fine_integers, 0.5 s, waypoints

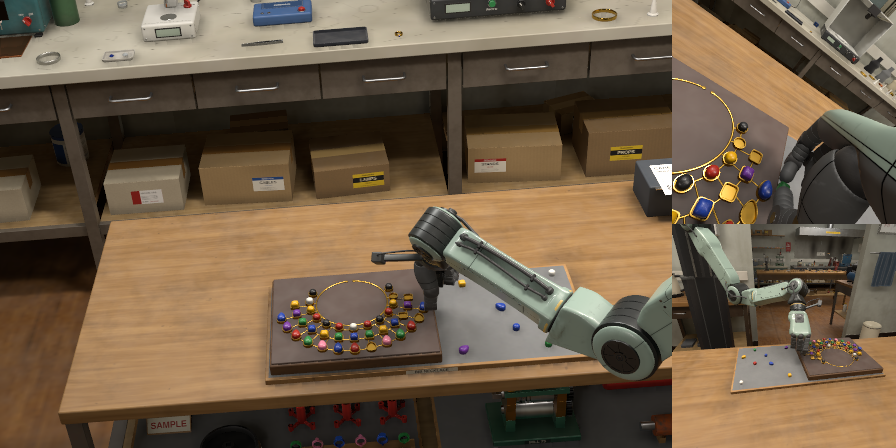R 687 251 57, 0 0 -100, 87 -49 0, 0, tips 22 42 129, 25 68 131, 8 52 81, -14 49 72. Camera -637 890 1216, 78 -28 -56, -38 -92 -7
68712,25110,5741,27128,15779,-61,0,2230,4175,12870,2523,6816,13081,823,5212,8060,-1351,4938,7158

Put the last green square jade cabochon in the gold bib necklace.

68906,30688,5574,25533,18283,-47,0,2331,5158,12373,2647,5937,12624,824,5314,7681,-1351,5059,6800
